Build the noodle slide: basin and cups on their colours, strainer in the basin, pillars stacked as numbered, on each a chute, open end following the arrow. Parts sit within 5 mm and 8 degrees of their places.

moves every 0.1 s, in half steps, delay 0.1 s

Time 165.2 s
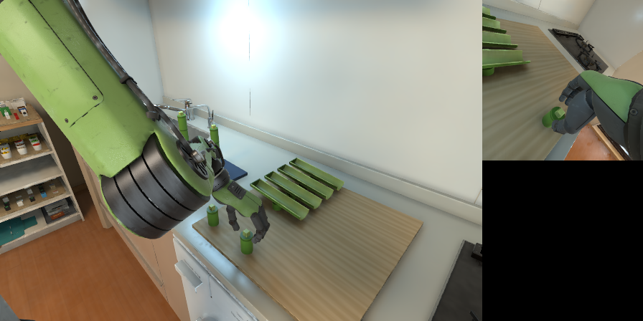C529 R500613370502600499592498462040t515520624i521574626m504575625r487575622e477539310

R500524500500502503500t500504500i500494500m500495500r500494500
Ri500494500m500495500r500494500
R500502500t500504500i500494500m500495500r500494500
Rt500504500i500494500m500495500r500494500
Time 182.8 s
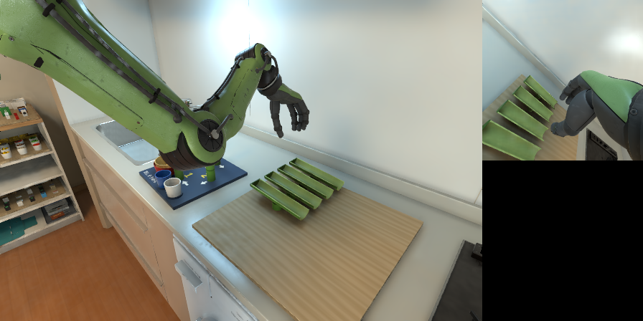C529 R532570423517597483575498566050t515514624i521579625m504579625r487580622e478544350

hold
R500504500
R500512500e500514500
R500526500e500528500
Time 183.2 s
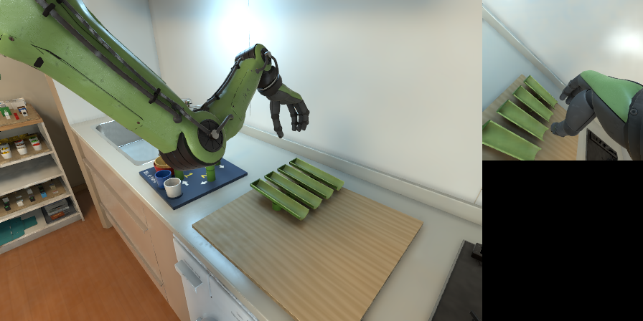C529 R532570423517597483575498566050t515514624i521579625m504579625r487580622e478544350

R500540500e500540500
R499550502e498544499
R499556502e497548498
R497554501e498548499
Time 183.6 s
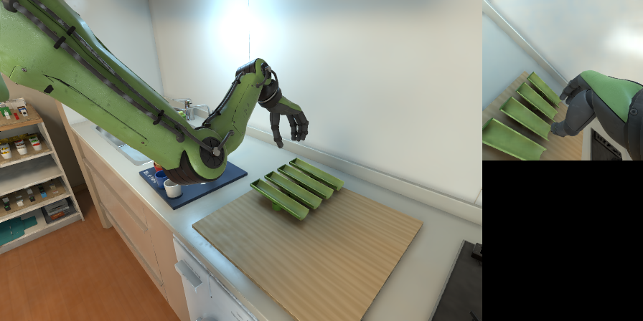C529 R532579423517597483575499566050t515514624i521579625m504579625r487580622e478551350

R498550499e498548499
R500546500e500546500
R500546500e500546500
R500546500e500546500
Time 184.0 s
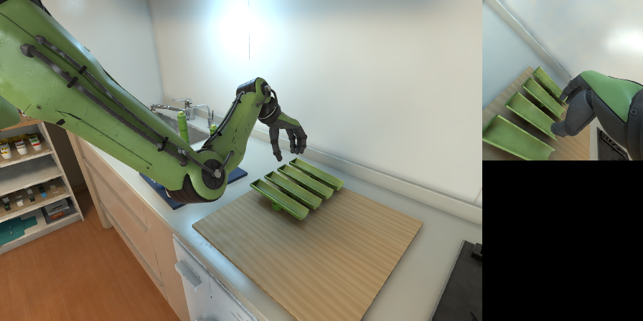C529 R532590423517597483575499566050t515514624i521579625m504579625r487580622e478561349

R499546502e500546500
R499546502e500546500
R499548502e500546500
R500548500e500546500
